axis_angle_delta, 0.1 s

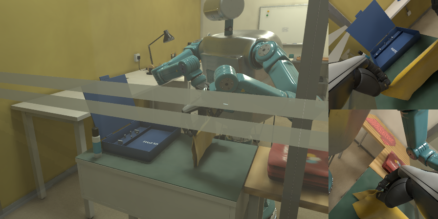R 335 182 129, 3 1 -100, -52 85 -1, 0, tips 17 44 122, 25 55 125, 5 53 124. L 501 291 128, -1 0 -100, -56 83 1, 0, tips 13 -47 122, 22 -51 125, 3 -54 124. Base. Camera 975 968 471, -45 -84 -30, -88 47 -2

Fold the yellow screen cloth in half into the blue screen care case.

right position: 1.2 -1.5 -0.2; thumb: 0.2 2.2 -1.1; index: -0.5 -1.6 -0.8; middle: 0.0 -0.8 -0.4
left position: 1.3 -1.3 -0.1; rotation: 0.00 0.00 1.00 0.5; thumb: 0.6 -2.1 -1.1; index: -0.3 1.7 -0.9; middle: 0.1 0.8 -0.4
base: 0.0 0.0 0.0
